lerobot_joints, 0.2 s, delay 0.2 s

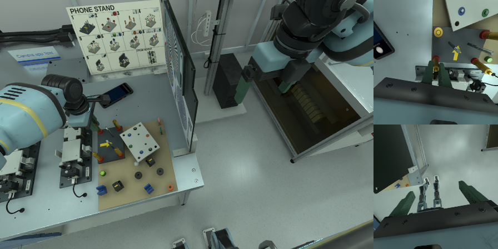R joints 108 39 -64 111 -75 115 -104, 393 -179 348, 0 0 -100, 0 -100 0, 110. L joints 103 32 -111 62 100 -72 -75, 595 293 73, 0 0 -100, -97 22 0, 14. Torso joints 492. Base. Camera 195 80 655, 46 -18 -87, -30 -95 4
{"right_j1.pos": 108.1, "right_j2.pos": 38.8, "right_j3.pos": -64.2, "right_j4.pos": 111.0, "right_j5.pos": -75.4, "right_j6.pos": 115.1, "right_j7.pos": -103.7, "right_grip.pos": 100, "left_j1.pos": 103.4, "left_j2.pos": 32.0, "left_j3.pos": -110.8, "left_j4.pos": 61.8, "left_j5.pos": 99.9, "left_j6.pos": -71.7, "left_j7.pos": -74.6, "left_grip.pos": 12, "t1.pos": 492.3, "forward.pos": 0.0, "left.pos": 0.0, "turn_left.pos": 0.0}

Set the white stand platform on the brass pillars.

{"right_j1.pos": 108.1, "right_j2.pos": 38.7, "right_j3.pos": -64.1, "right_j4.pos": 111.0, "right_j5.pos": -75.4, "right_j6.pos": 115.1, "right_j7.pos": -103.7, "right_grip.pos": 100, "left_j1.pos": 103.3, "left_j2.pos": 31.9, "left_j3.pos": -110.8, "left_j4.pos": 61.7, "left_j5.pos": 99.8, "left_j6.pos": -71.5, "left_j7.pos": -74.6, "left_grip.pos": 26, "t1.pos": 492.2, "forward.pos": 0.0, "left.pos": 0.0, "turn_left.pos": 0.0}
